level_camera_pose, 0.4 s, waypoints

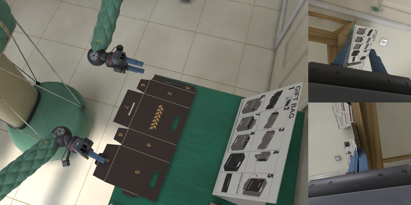R -251 1170 268, 87 0 -49, 0 100 0, 1. L -102 1127 670, 95 0 -30, 0 -100 0, 50. Base. Camera 1969, -4 91 41, 100 4 0
R437792317587500451500600500001 L474782417595500470500400500050 B500500500

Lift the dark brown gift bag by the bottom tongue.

R436793316590500457500600500000
